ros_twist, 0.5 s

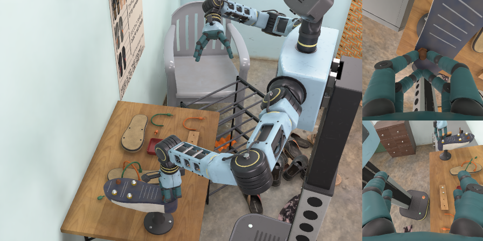R 389 -101 418, -30 80 -51, 95 24 -19, 112, tips 19 -66 131, 19 66 131, -19 66 131, -19 -66 131. L 358 415 183, 0 0 -100, 62 -78 0, 10, tips 18 13 130, 19 -13 130, -19 -6 130, -19 6 130. Base. Camera -13 1266 1341, 27 -70 -66, -93 -37 0

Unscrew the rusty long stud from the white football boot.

right_twist: {linear: {x: 0.000, y: 0.000, z: 0.000}, angular: {x: 0.00, y: 0.00, z: 0.00}}
right_gripper: {position: 0.112}
right_thumb: {thumb_x: 0.000, thumb_y: 0.000, thumb_z: 0.000}
right_index: {index_x: 0.000, index_y: 0.000, index_z: 0.000}
right_middle: {middle_x: 0.000, middle_y: 0.000, middle_z: 0.000}
right_ring: {ring_x: 0.000, ring_y: 0.000, ring_z: 0.000}
left_twist: {linear: {x: 0.000, y: 0.000, z: 0.000}, angular: {x: 0.00, y: 0.00, z: 0.00}}
left_gripper: {position: 0.030}
left_thumb: {thumb_x: 0.000, thumb_y: 0.031, thumb_z: 0.002}
left_index: {index_x: 0.002, index_y: -0.030, index_z: 0.003}
left_middle: {middle_x: 0.000, middle_y: -0.045, middle_z: 0.013}
left_ring: {ring_x: 0.000, ring_y: 0.045, ring_z: 0.013}
cmd_vel: {linear: {x: 0.000, y: 0.000}, angular: {z: 0.000}}
